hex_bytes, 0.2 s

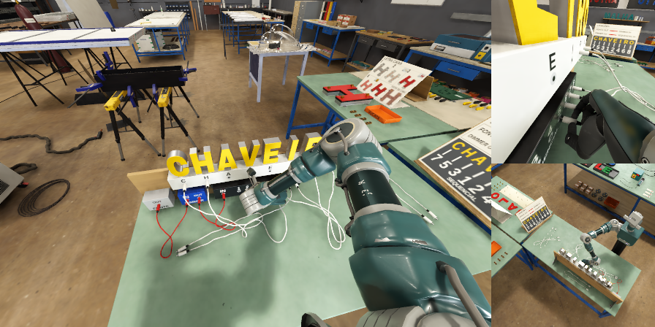R 126 619 425, 3 83 55, 98 -14 16, 1, tips 17 35 106, 18 56 108, 6 44 64, -10 42 58, -21 41 52. Base. Head -11 46. Camera 667, 0 72 70, 100 0 0

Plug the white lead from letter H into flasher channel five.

800800800800800800FFF80B8067F48087E97EF800800800800800800800800800800800800800800
